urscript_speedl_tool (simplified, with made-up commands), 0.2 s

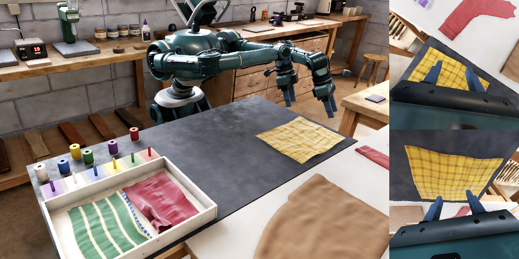R 416 498 1119, 30 93 -20, 54 0 84, 56. L 555 498 1025, 40 88 -25, -54 1 -84, 56. Base. Camera 651, 1 50 87, 100 -2 0

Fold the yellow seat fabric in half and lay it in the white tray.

right: speedl(in_tool([0.042, 0.044, 0.092, 0.21, 0.04, 0.55]), a=5)
right: rq_move(125)
left: speedl(in_tool([-0.064, 0.048, 0.081, -0.26, -0.07, 0.51]), a=5)
left: rq_move(125)
set_base([0.000, 0.000, 0.00])
